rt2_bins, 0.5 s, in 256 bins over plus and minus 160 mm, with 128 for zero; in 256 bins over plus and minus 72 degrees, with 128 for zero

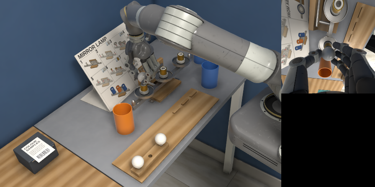R 624 114 174, -3 -2 -100, -95 -31 3, 39, tips 0 -31 176, 30 22 177, 0 31 178, -30 22 177. Base. Camera -240 796 948, 62 -48 -62, -66 -75 -9

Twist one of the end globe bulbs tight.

0 129 128 128 129 127 123 214 128 128 128 128 128 128 128 127 128 128 128 128 128 128 128
